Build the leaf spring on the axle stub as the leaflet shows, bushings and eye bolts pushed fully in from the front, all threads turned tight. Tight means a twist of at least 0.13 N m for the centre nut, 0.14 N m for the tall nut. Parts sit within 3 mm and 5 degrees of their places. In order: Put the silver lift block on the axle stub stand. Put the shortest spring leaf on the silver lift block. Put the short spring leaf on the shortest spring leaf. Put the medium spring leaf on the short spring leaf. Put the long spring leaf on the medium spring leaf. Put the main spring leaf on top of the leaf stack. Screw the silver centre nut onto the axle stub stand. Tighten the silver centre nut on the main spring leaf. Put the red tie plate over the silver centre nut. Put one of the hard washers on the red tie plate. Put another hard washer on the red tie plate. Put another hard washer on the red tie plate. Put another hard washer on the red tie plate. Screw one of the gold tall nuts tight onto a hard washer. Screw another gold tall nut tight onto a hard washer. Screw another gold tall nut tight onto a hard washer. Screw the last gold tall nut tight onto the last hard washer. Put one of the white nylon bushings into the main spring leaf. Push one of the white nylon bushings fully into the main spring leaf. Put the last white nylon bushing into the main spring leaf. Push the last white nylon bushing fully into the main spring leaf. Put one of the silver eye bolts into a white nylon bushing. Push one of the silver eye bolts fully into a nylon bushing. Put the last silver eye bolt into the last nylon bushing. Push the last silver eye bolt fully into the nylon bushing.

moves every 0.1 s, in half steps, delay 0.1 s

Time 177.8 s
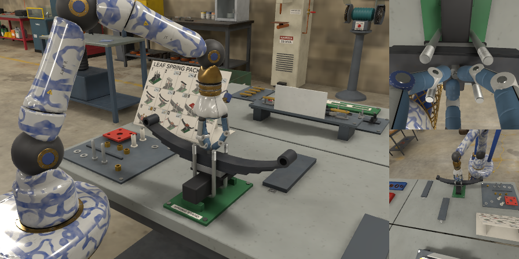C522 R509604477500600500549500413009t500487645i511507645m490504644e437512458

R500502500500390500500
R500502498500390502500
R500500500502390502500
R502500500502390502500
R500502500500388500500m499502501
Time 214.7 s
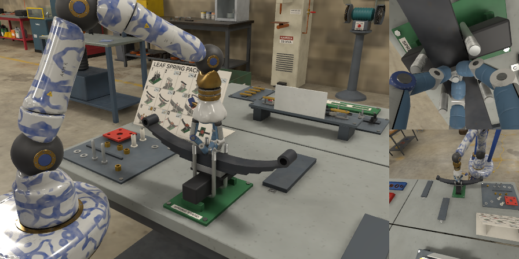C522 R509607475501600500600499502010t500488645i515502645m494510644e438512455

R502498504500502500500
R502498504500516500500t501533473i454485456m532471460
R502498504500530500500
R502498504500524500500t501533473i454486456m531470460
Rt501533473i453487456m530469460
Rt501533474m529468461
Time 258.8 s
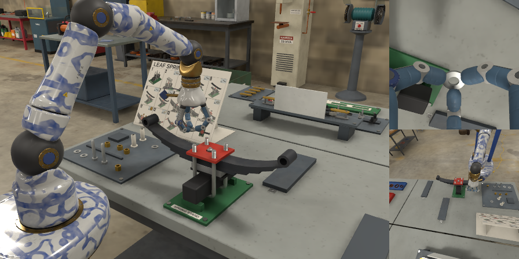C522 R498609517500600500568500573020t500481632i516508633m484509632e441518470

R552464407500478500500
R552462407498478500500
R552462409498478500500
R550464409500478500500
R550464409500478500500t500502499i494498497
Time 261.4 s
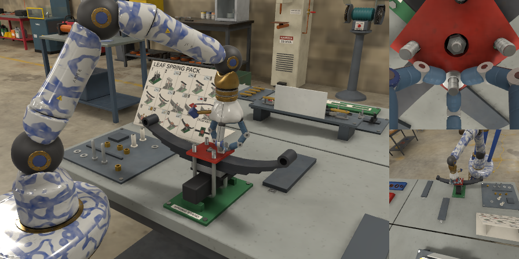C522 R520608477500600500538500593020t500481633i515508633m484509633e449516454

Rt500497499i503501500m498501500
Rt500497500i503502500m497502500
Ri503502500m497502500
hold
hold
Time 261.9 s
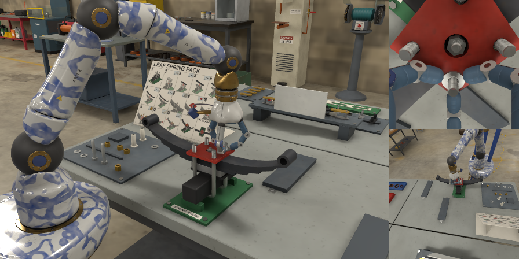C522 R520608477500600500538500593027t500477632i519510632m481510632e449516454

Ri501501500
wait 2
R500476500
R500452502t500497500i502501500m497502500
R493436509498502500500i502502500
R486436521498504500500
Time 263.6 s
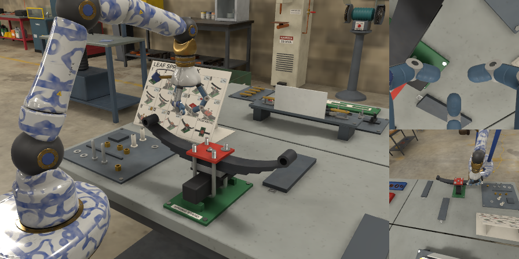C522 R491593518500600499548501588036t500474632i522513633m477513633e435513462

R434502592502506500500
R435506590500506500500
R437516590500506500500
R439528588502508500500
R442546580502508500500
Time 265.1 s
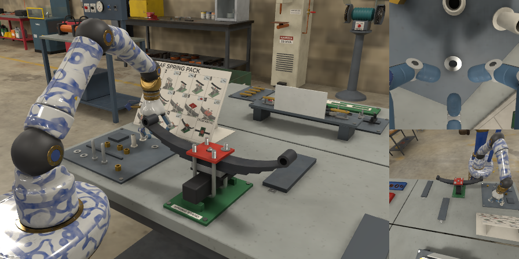C522 R460632560500600499562501578036t500474632i522513633m477513633e434532494

hold
hold
hold
R500520500
R500542498
R500546498
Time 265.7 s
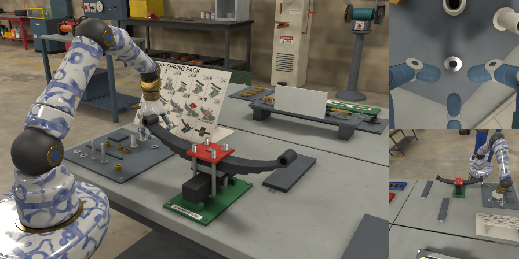C522 R460633560500600500562500578036t500474632i522513633m477513633e434532494

R500536498
R500526498502500498500
R500520500
R500510500
hold
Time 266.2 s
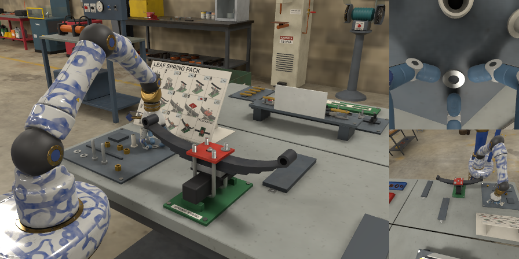C522 R461642559500600500562500578036t500474632i522513633m477513633e435536497

hold
Rt500503500i498498500m502499500
Rt500506500i496497500m504498500
Ri496497500m504498500
Ri495498500m504498500
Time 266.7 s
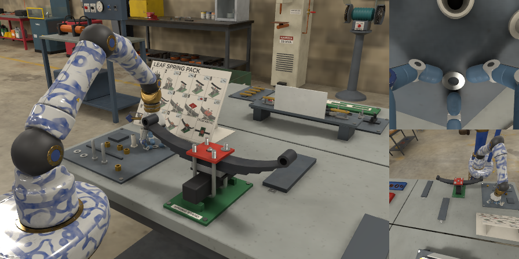C522 R461643559500600500562500578030t500478632i520511633m480512633e435536497

Rt500503500i495498500m504497500
Ri495498500m504497500
Rt500503500i496497500m504497500
Rt500503500i496497500m505498500
Rt500500499i498498498m503499498
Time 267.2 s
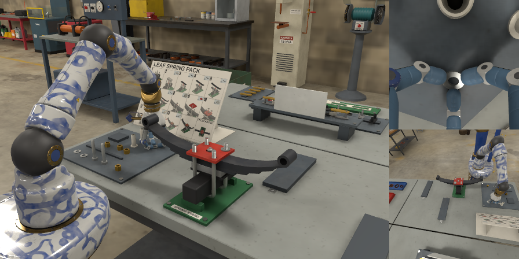C522 R461643559500600500562500578020t500481633i515509633m484509633e435536497

Rt500502497i495497496m505498496
hold
Rt500503498
hold
hold
R500492500
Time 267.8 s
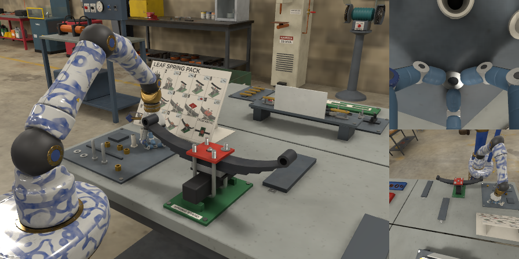C522 R461643559500600500562500578020t500481632i515508633m484508633e435536497

R500482500
R500474500
R500470500
R500450500
R500428500
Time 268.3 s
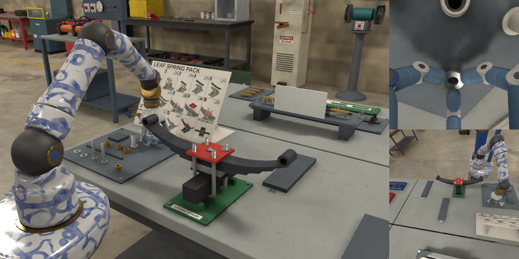C522 R461638559500600500562499578020t500481632i515508633m484508633e435534496

R500410500
R500398500
R502394496
R505394488
R513400473
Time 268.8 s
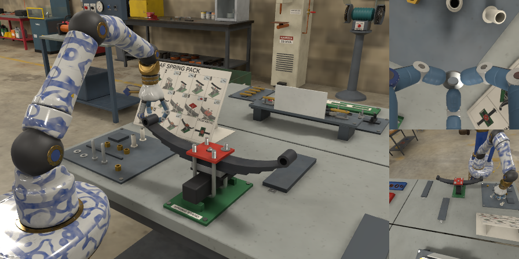C522 R461615559501600501562499578020t500481632i515508633m484508633e432526488

R521410454
R531428435
R538446419498500502500
R541466410
R544482404
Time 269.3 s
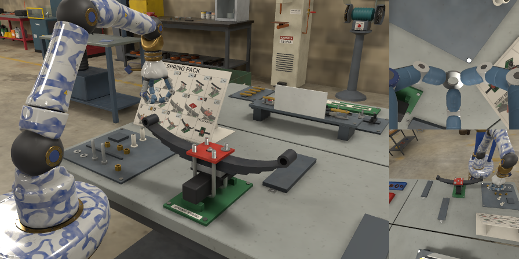C522 R467593546500600500562499578020t500481632i515508633m484508633e430517475

R544490402
R544492402
R544492402
R544492402
R544492402
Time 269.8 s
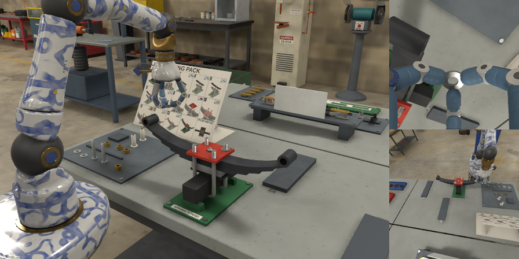C522 R478590520500600500562500579020t500481632i515508633m484508633e428510460

R544492402
R544492402
R544490402
R544490402
R544496406
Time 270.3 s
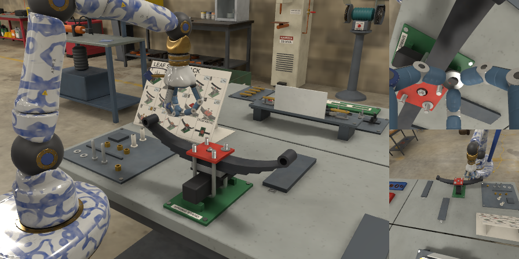C522 R490588494500600500562500579020t500481632i515508633m484508633e426507450

R537516417
R529538437
R516550463
R505552486
R500532498500500500500
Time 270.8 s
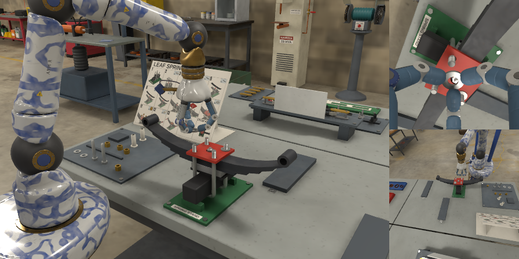C522 R499594476500600500562500579020t500481632i515508633m484508633e428507447

hold
R500500500
hold
R500502502
R500514502t500502499i494498496m504497497
R498526500
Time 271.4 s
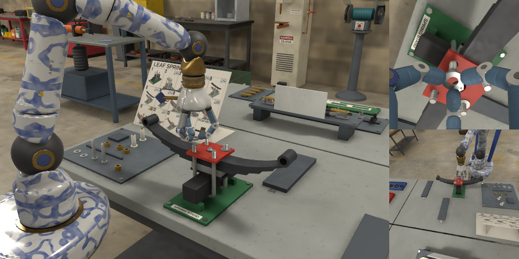C522 R499599476500600500562500579020t500481632i515508633m484508633e429507448

R498526500
R500518500
R500508500
hold
hold
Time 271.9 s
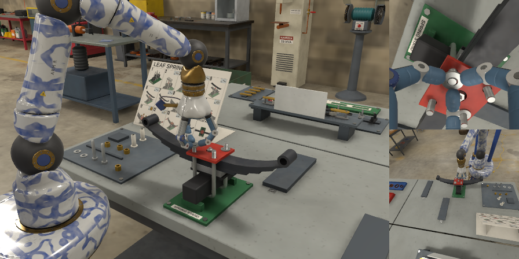C522 R498604476500600500562500579020t500480632i514508632m483508633e430508449

R500508500
R500516500
R500518500t500503499i496497497m505498497
R500516500t500502499i497498498m504498498
R500510500t500501499i499499499m501499499
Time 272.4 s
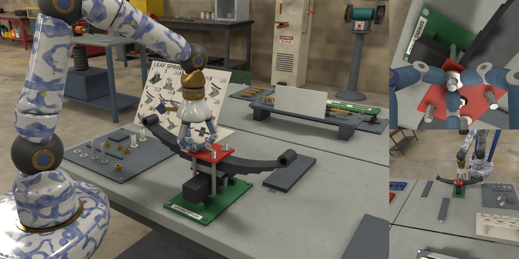C522 R498607476500600500562500579020t500480633i514508632m484508633e431508450

Rt500499500i500501500m499500500
Ri501501500m498501500
Rt500498500i502502500
Rt500497500i505503500m497503500
hold
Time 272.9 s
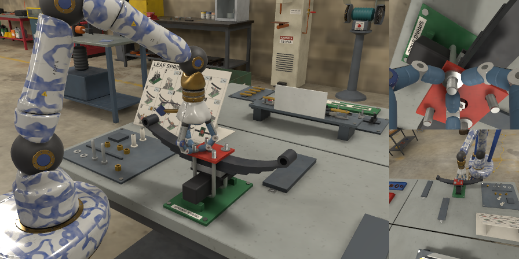C522 R498608476500600500562500579024t500479633i516509632m482509633e432508450

hold
hold
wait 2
R500476500
R500452500t500498500i502501500m498502500
R500432500t500497500i503502500m497502500
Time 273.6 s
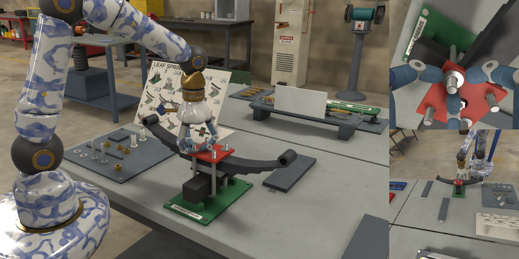C522 R498606476500600500562500579030t500477633i519511632m480511633e431508450

R498424504
R483430528i502501500
R466444557
R452470580
R445494591
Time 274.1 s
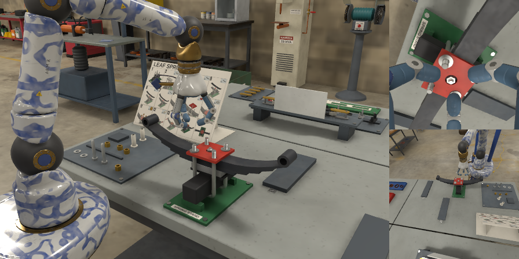C522 R495589481500600500562500578036t500474633i522513632m477513633e425506447

R442506597
R440508598
R436508594
R431508589
R423508583
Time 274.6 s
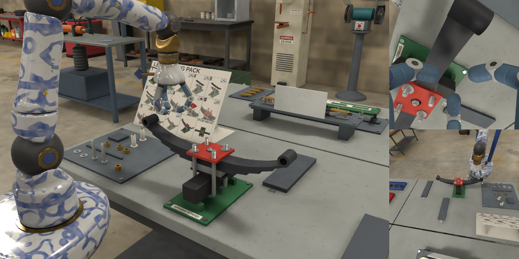C522 R479589506500600499562500579036t500474633i523513633m477513633e423507452

R418508578
R412508571
R409508565
R404508557
R398506550
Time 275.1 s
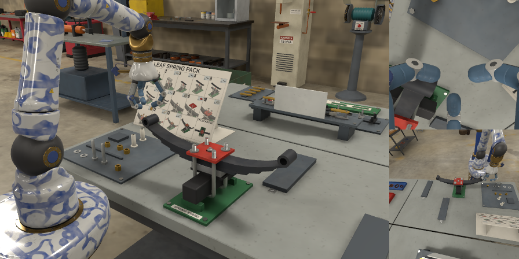C522 R457591525500600499562500578036t500474633i523513633m477513633e421508457

R397506544
R395508542
R395508540
R393508539
R393508539
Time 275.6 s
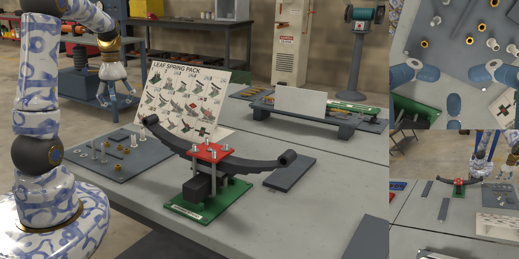C522 R430593537500600500562500579036t500474633i523513633m477513633e417508461

R395508540
R395510540
R398514538
R404534534
R416556532
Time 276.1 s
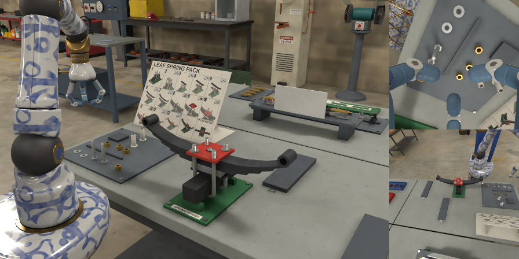C522 R402596547500600500562500579036t500474633i523513633m477513633e412511471

R441582522
R467600513502500500500
R488608503
R498606500
R502588500
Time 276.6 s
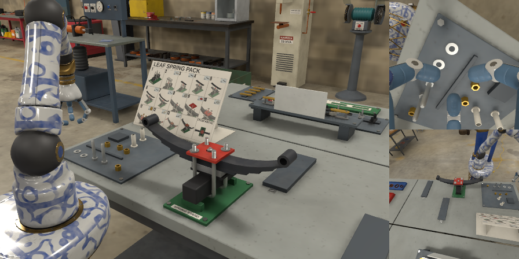C522 R389617552500600500562500579036t500474633i523513633m477513633e408518484

R502566500
R502536498
hold
hold
hold
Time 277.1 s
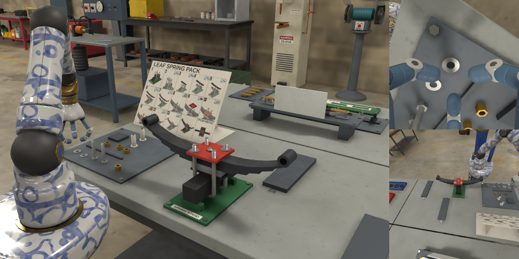C522 R389632552500600500562500579036t500474633i523513633m477513633e408523490

R500500500
hold
R500510498
R500530496
R501542494
R501542494
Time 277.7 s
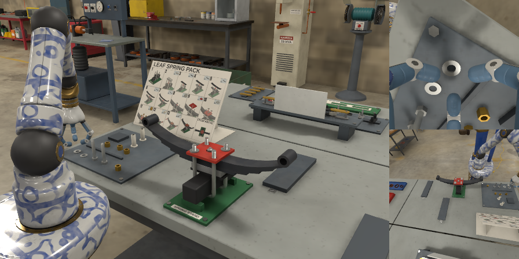C522 R389636552500600500562500579036t500474633i523513633m477513633e408524491

R500530496
R502522498
R502514498
hold
R500502500
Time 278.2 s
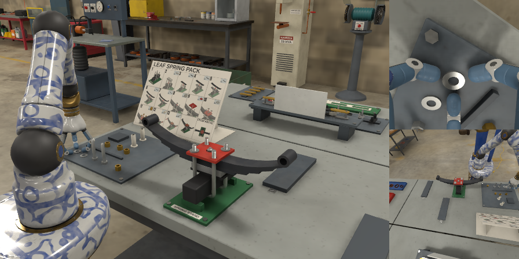C522 R389643551500600500562500579036t500474633i523513633m477513633e407526494

hold
Rt500506500i496497500m505498500
hold
Ri496497500
Rt500503500i496498500m504497500
Rt500502500i496498500m504497500
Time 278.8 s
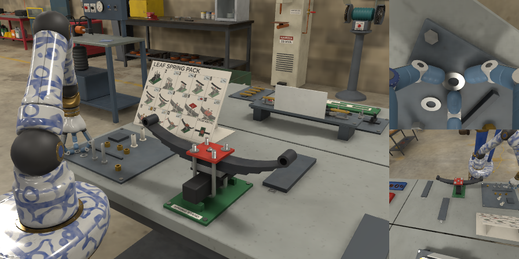C522 R389643551500600500562500579026t500480633i519510633m482511633e407527494

Rt500503500i496498500m504497500
Rt500503500i496498500m505498500
Rt500500499i499500499m501500499
Rt500501498i496498497m504498497
Rt500502497i495497496m505497496
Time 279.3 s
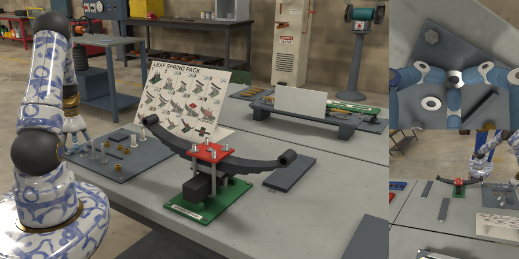C522 R389643551500600500562500579020t500481633i516509633m485509633e407526494

Rt500503498
hold
Rm504498498
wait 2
R500490500
R500480500
R500472500
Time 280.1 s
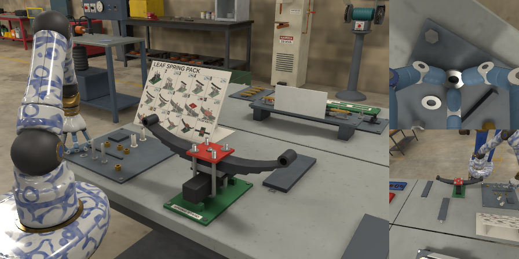C522 R389642551500600500562500579020t500481632i516509632m485508632e407526494

R500466500498502500500
R500444500
R500420500500504500500
R502402498500504500500
R506396497500506500500
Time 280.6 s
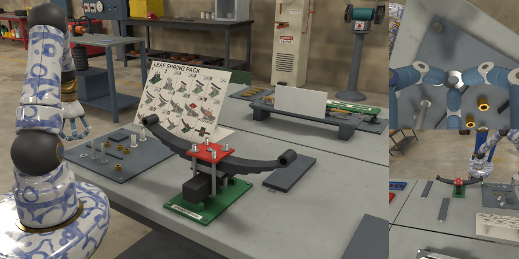C522 R389627551500600500564500577020t500481632i516509632m485508632e408521488

R525396492
R546404485498506500500
R571426475498506500500
R588448469498506500500
R600466466498506500500i496496497
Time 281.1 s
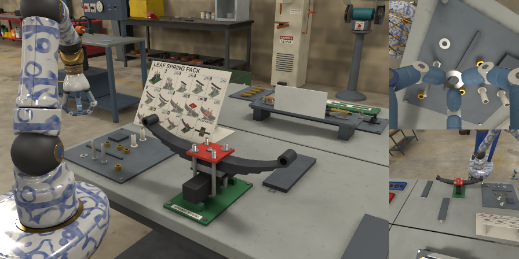C522 R401604547500600500567500574020t500481632i516509632m485508632e411513474

R604476464
R604480462500504500500
R604480462500506498500
R604480462
R603480460498504500500
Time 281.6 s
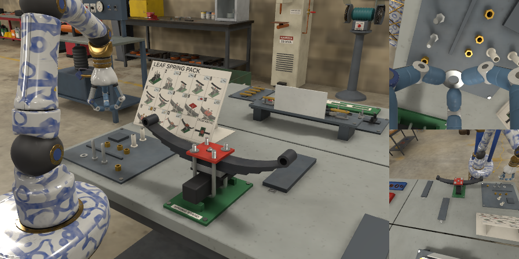C522 R428597538500600501571500571020t500480632i516509632m485508632e416509463

R601480456498504500500
R601480454500506498500
R599480452500506498500m503497498
R598480450
R596480445498504500500
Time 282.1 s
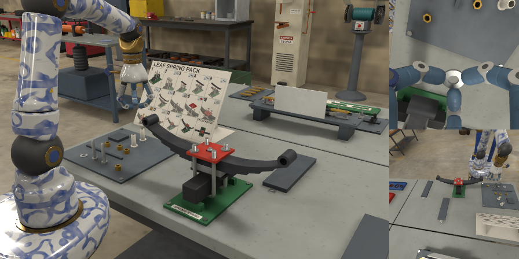C522 R454592526500600500574500568020t500480632i516509632m485508632e419507457

R594480441498506500500
R593480439500506498500
R591480437500504498500
R587480434498504498500
R587480433498506500500
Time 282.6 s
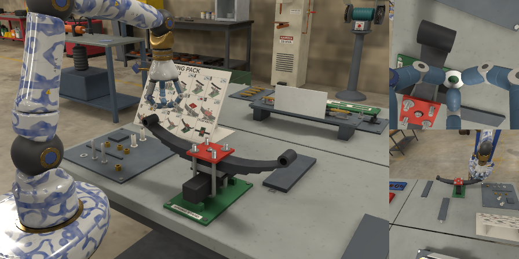C522 R479587510500600501576500565020t500480632i516509632m485508632e424507454

R586482430
R586482430500504500500
R584484430500506498500
R579496432498506498500
R559534450498506498500
